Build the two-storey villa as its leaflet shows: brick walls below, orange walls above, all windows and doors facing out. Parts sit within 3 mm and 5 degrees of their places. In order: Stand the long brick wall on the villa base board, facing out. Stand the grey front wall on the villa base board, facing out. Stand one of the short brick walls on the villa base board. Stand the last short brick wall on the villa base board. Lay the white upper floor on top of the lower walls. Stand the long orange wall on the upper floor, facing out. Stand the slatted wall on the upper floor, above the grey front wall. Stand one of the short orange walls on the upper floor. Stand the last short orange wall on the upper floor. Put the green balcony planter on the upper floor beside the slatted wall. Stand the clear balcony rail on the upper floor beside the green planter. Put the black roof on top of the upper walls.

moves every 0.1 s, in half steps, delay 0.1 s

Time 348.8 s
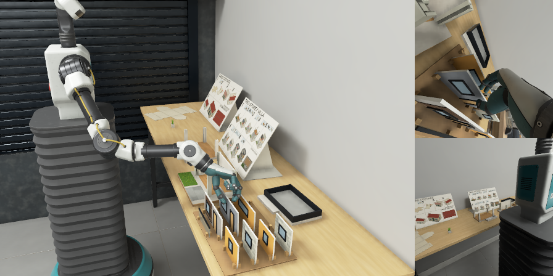C522 R519669522522582447595495532021t515529624i524565625m506565625r490541566l479539560e407628553

R499498501t500504500i500496500m500495500
R499498501t500504500i500496500m500495500
Rt500504500i500495500m500495500
R497500503t500504500i500495500m500495500
Rt500504500i500495500m500495500
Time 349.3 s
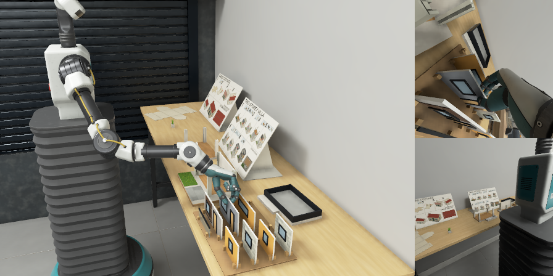C522 R519669522522582447595495532007t515536624i524559625m506557625r490541566l479539560e407628553

Rt499504500i500495500m500495500
R499498501t500499500i500495500m500500499
Rt500504499i500499500m500498499
Rt501511497i499498499m500496498r500500498l500500498
Rt502516494i498495497m499493497r500500497
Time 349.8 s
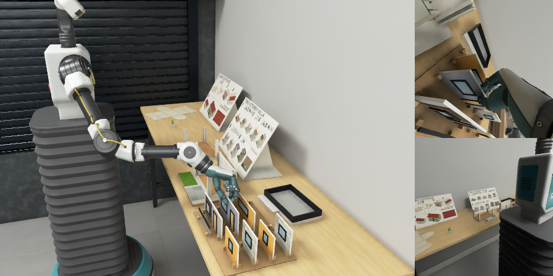C522 R519670522522582447595495532002t515537625i524554626m506554625r490541566l479539560e408629553

Rt502516494i498493497m499492496l501500497
R499488501t502516494i499492497m499491496r500500497
R499470501r500500497l501501497
R499440501r500500497
R499410501r500500497l500500498
